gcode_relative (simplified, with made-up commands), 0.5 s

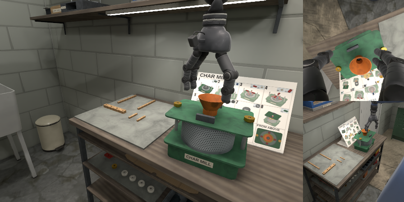R 803 -490 289, 2 0 -100, 18 98 1, 119, tips 0 -72 177, 15 70 179, -15 70 178. Base. Camera 351 -758 433, 61 71 -35, 76 -65 1

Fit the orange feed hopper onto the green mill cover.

G91 G1 X-24.6 Y-6.1 Z3.1 A-0.3 B0.4 C0.0 S119.2
M100 (base) 0.0 0.1 0.0
